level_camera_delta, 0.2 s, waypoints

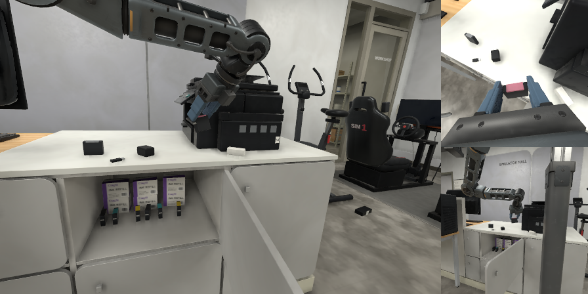R -55 43 566, -51 74 44, 60 -7 80, 51. Camera 480, 1 24 97, 100 -5 0

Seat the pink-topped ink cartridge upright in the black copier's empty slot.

R525483524506516507497
